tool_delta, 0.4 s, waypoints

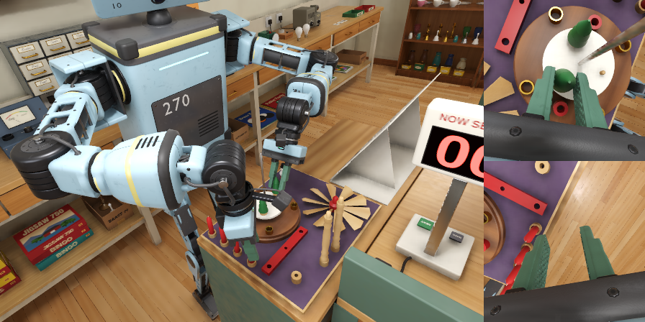R -28 492 388, 14 99 0, -5 1 -100, 35. L 43 543 632, -27 87 -42, -84 0 54, 21. Base. Camera 665, -6 58 81, 99 10 0

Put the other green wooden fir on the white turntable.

R500499500 L499500507500500500479 B500500500
